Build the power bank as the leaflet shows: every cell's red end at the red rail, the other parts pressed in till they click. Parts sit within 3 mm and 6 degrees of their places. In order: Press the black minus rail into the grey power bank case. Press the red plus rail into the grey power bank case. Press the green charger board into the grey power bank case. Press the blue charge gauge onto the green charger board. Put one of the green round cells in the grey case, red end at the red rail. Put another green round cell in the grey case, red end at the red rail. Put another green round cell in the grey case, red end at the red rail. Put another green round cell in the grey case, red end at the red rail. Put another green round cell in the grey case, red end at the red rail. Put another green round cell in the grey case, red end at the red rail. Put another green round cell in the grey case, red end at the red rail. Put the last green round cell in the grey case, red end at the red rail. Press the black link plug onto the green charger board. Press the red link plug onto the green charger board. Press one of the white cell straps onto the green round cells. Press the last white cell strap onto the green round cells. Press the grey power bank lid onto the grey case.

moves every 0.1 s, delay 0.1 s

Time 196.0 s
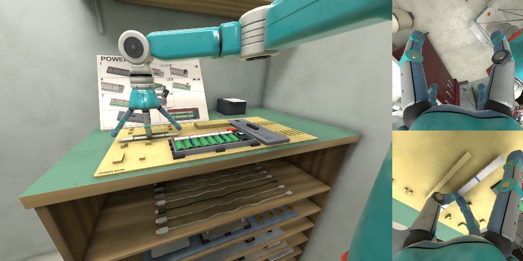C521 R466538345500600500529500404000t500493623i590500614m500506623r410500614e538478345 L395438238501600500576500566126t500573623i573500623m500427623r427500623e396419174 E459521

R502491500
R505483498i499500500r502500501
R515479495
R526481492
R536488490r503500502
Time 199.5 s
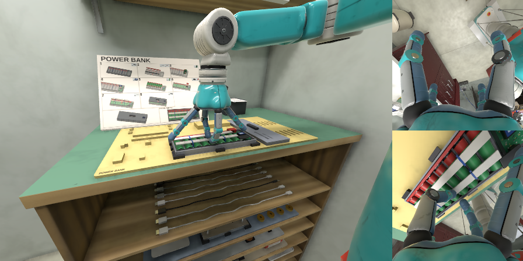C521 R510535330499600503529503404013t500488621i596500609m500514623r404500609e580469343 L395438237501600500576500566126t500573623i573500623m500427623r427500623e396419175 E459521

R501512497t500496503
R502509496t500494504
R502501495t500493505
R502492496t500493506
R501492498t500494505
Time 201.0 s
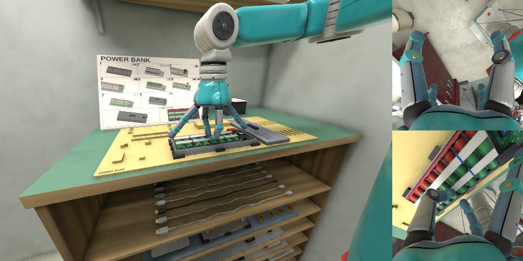C521 R510533329500600501530501404015t500486623i596500609m500514623r404500609e580468343 L395438238501600500576500566126t500573623i573500623m500427623r427500623e396419174 E459521

hold
hold
hold
hold
hold
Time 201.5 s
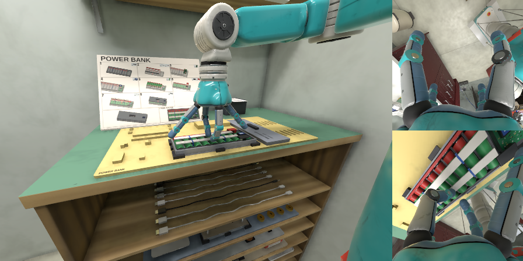C521 R510533329500600501530501404015t500486623i596500609m500514623r404500609e580468343 L395438238501600500576500566126t500573623i573500623m500427623r427500623e396419174 E459521

hold
hold
hold
hold
hold
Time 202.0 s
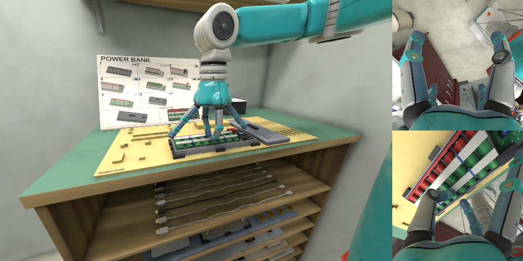C521 R510533329500600501530501404015t500486623i596500609m500514623r404500609e580468343 L395438238501600500576500566126t500573623i573500623m500427623r427500623e396419174 E459521

hold
hold
hold
hold
R503494501500503500500
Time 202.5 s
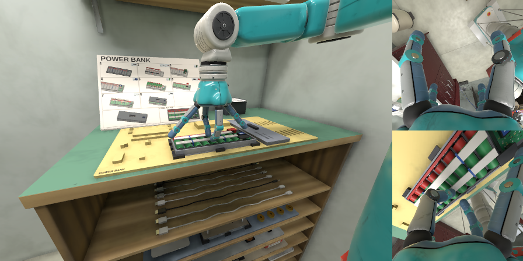C521 R510533329500600501530501404015t500486623i596500609m500514623r404500609e580468343 L395438238501600500576500566126t500573623i573500623m500427623r427500623e396419174 E459521

R506490504500507500500t500495500m500504500
R513491511500514500500m500505500
R521494517500522500500m500504500
R528496523500530501500
R532497527500536501500
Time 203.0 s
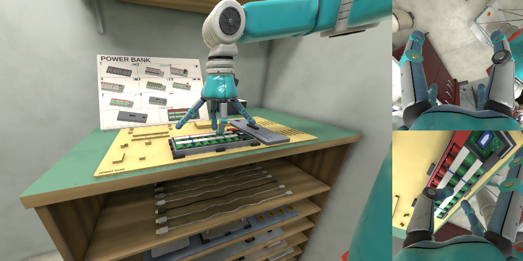C521 R515530334500600501509501400023t500481623i596500609m500518623r404500609e587465340 L395438238501600500576500566126t500573623i573500623m500427623r427500623e396419175 E459521

R535498529500539500500
R536499530500541500500
R537500531500541500500
R537500530500540500500
R535502528500538500500
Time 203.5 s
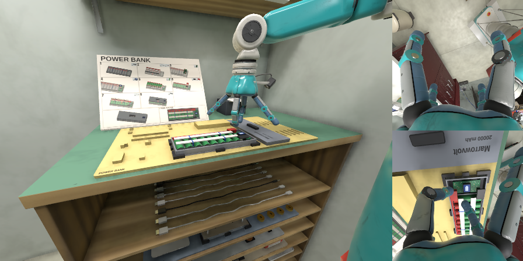C521 R534530350499600501440500420024t500481623i596500609m500519623r404500609e602459330 L395438238501600500576500566126t500573623i573500623m500427623r427500623e396419175 E459521

R530503525501534500500
R525503521500528500500
R519502515500521500500
R511501508500511500500
R503500502501503500500
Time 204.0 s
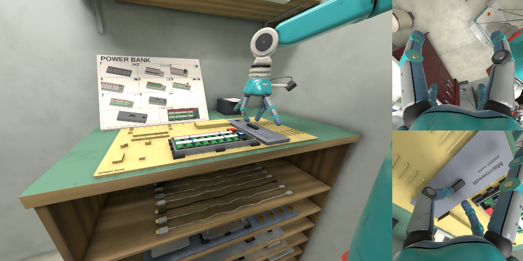C521 R550532363499600501405500468024t500481623i596500609m500519623r404500609e608456325 L395438238501600500576500566126t500573623i573500623m500427623r427500623e396419175 E459521

R500499500
hold
R501499500
R500503499500500499500
R500507499
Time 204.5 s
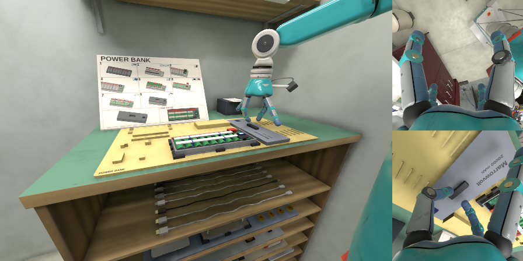C521 R551532364499600502404500471024t500481623i596500609m500519623r404500609e608456324 L395438238501600500576500566126t500573623i573500623m500427623r427500623e396419175 E459521

R500510499500499499500
R500510499
R500508499
R501505500
R501502500
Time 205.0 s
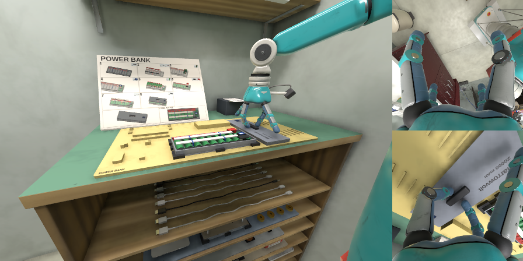C521 R550537363501600502405501470024t500481623i596500609m500519623r404500609e607458326 L395438238501600500576500566126t500573623i573500623m500427623r427500623e396419175 E459521

R501501500
Rt500504500m500497500
Rt500505500
Rm500496500
Rt500505500m500496501
Rt500505500m500496501
Rm500496500
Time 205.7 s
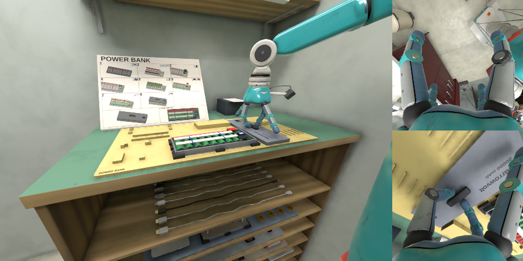C521 R551537364501600502405501470017t500485623i596500609m500516623r404500609e607458326 L395438238501600500576500566126t500573623i573500623m500427623r427500623e396419175 E459521

Rt500505498m500493497
R501502499t500514491i498500502m500480488r503500502
Rt500519487i495500505m500474481r505500504
Rt500516489i493500506m500477484r505500504
Rt500516491i494500505m500478486r505500504
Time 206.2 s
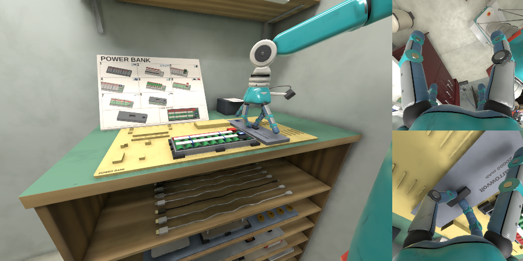C521 R550538364501600502405501470008t500490622i595500610m500511622r406500611e607458326 L395438238501600500576500566126t500573623i573500623m500427623r427500623e396419175 E459521

Rt500516490i495500504m500477484r505500504
Rt500517490i495500504m500476484r505500504
Rr506500504
hold
R500499499t500516490i498500501r506500503
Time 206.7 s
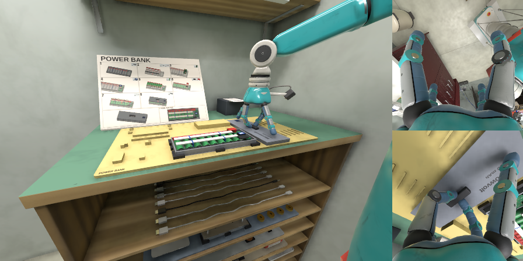C521 R551538364501600502405501470008t500490622i587500616m500511622r413500616e607458326 L395438238501600500576500566126t500573623i573500623m500427623r427500623e396419175 E459521

R500492499m500477484r506500503
R499484498499502501500i499500501m500477485r506500503
R492479494500510501500t500515490i497500502r506500503
R484478489500519500500
R476483484500528500500t500515491i499500501m500478486
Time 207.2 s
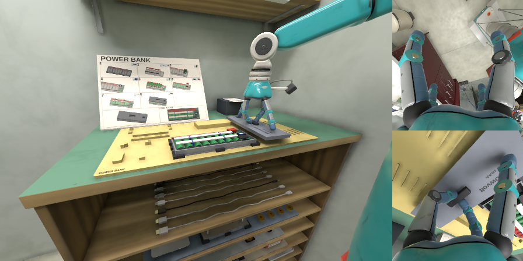C521 R549532362500600501403500476008t500490622i584500618m500511622r422500621e607457325 L395438238501600500576500566126t500573623i573500623m500427623r427500623e396419175 E459521

R471490479500534501500e489500509
R468495476501540501500e484503513
R465497475501544501500i501500499m500478485
R465500474500545501500
R464500474500544501500
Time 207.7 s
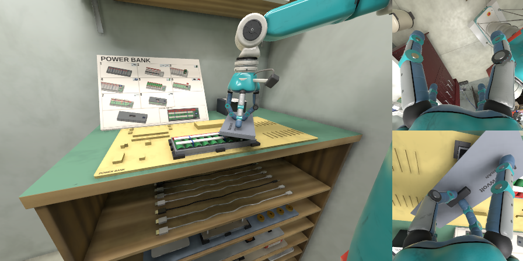C521 R533528351500600502409499541008t500490622i583500619m500511622r424500622e601459331 L395438238501600500576500566126t500573623i573500623m500427623r427500623e396419175 E459521

R466501476500542500500
R470502478500538501500
R475502482500531501500
R481502486500524501500e480505509
R490501492500514500500e488501505
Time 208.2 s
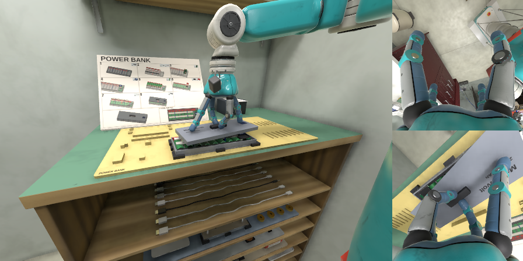C521 R515529339500600502460498591008t500490622i580500620m500511622r424500622e587464340 L395438238501600500576500566126t500573623i573500623m500427623r427500623e396419174 E459521

hold
hold
hold
hold
hold
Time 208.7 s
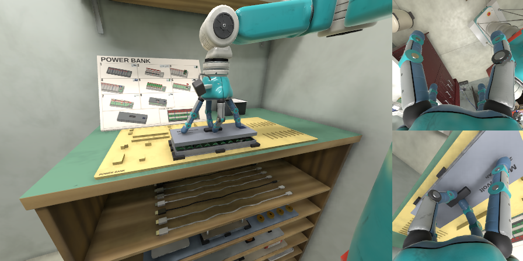C521 R512531337500600502471498596008t500490622i580500620m500511622r424500622e584465342 L395439238501600500576500566126t500573623i573500623m500427623r427500623e396419174 E459521

hold
hold
hold
hold
R501500500497500500500
R501503500495500499500
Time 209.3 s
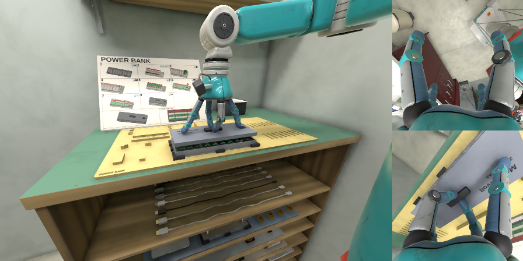C521 R513531337500600502471498596008t500490622i580500620m500511622r424500622e584465341 L395439238501600500576500566126t500573623i573500623m500427623r427500623e396419174 E459521

R501505499
R501505499
R501503499
R500501499
R500501499
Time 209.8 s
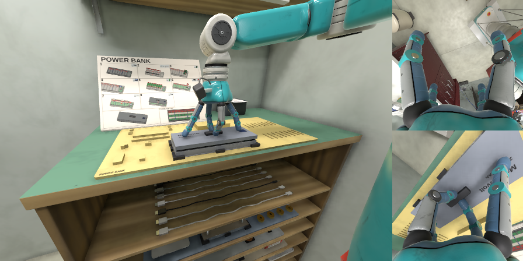C521 R513533337501600497471503596008t500490622i580500620m500511622r424500622e584467342 L395439238501600500576500566126t500573623i573500623m500427623r427500623e396419174 E459521

R500503499
R500504499
R501506500
R501508500499500500500t500516490m500478486
R501510500
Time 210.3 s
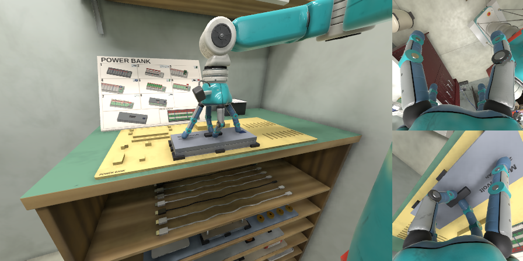C521 R513534337501600498471502596008t500490622i580500620m500511621r424500622e583467342 L395439237501600500576500566126t500573623i573500623m500427623r427500623e396419174 E459521

Rt500517489m500477485
Rt500518489m500476484
Rt500519488m500475483
Rm500475482
R501508500t500515491m500480487
R501503500t500505498i501500499m500493497
R501498500t500499500i501500500m500501500
R501496499t500498500m500502500
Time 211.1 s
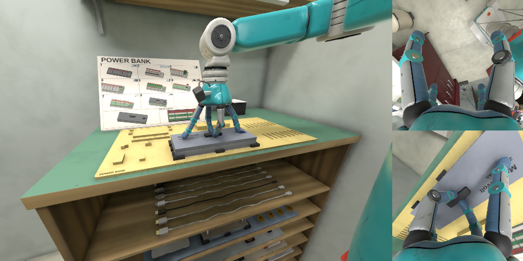C521 R513534338501600497471503596008t500489622i580500621m500511621r424500622e583468342 L395439238501600500576500566126t500573623i573500623m500427623r427500623e396419175 E459521

R500495499t500497499m500503500
R500491499t500496500m500503500
R501487499t500491501i508500495m500510501r490500495
R501479498t500491501i511500492m500509501r486500492
R502471496i509500494m500507501r484500490
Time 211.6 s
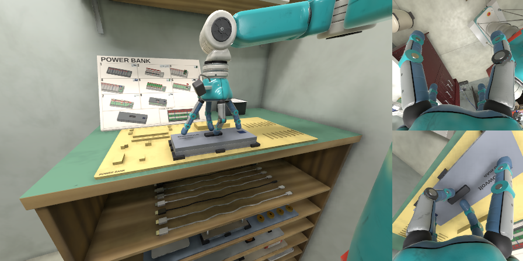C521 R513531337501600497471503596020t500483623i582500620m500516622r423500621e584466342 L395439238501600500576500566126t500573623i573500623m500427623r427500623e396419174 E459521

R502466493
R503466491i508500493m500502501r492500494
R503472491i506500495r495500496
R503480492i506500495
R502489496i506500495
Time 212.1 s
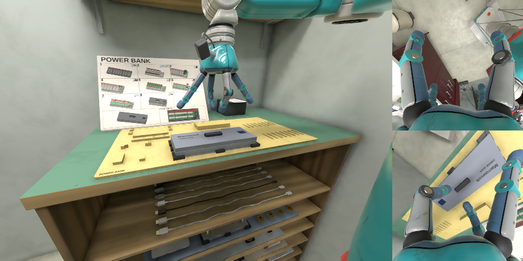C521 R514515333500600497471503596033t500477623i592500613m500523623r405500610e586460340 L395439238501600500576500566126t500573623i573500623m500427623r427500623e396419174 E459521

Ri503500497r499500499
hold
Ri501500499
Ri502500498r499500499
Ri502500498
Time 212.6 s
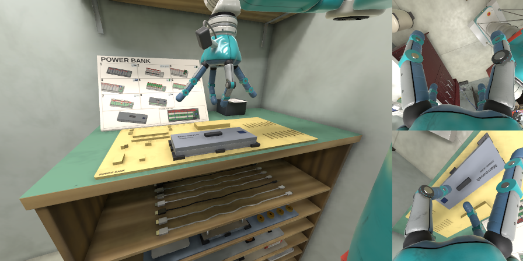C521 R514513332501600497471503596034t500477623i594500611m500524623r405500610e586459339 L395439238501600500576500566126t500573623i573500623m500427623r427500623e396419174 E459521

Ri503500497
hold
Ri502500498
hold
hold
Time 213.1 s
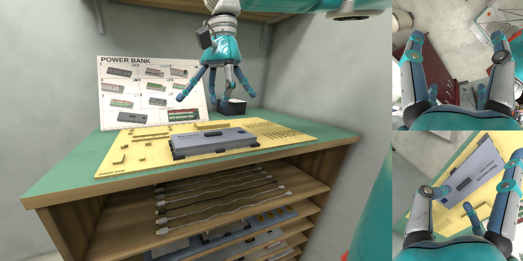C521 R514513332501600497471503596034t500477623i593500611m500524623r405500610e586459339 L395439238501600500576500566126t500573623i573500623m500427623r427500623e396419174 E459521

Ri502500498
hold
Ri502500498
Ri502500498
Ri502500498
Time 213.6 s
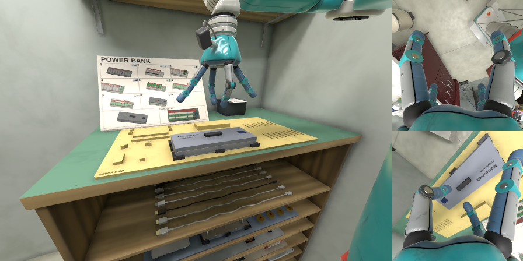C521 R514513332501600497471503596034t500477623i592500612m500524623r405500610e586459339 L395439238501600500576500566126t500573623i573500623m500427623r427500623e396419174 E459521

hold
hold
hold
hold
hold
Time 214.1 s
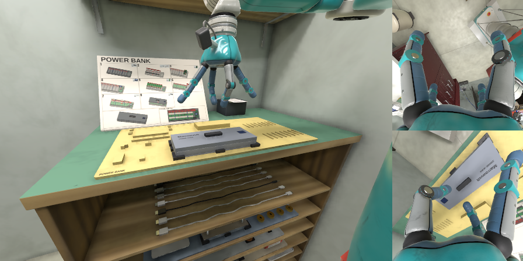C521 R514513332501600497471503596034t500477623i590500614m500524623r405500610e586459339 L395439238501600500576500566126t500573623i573500623m500427623r427500623e396419174 E459521

done
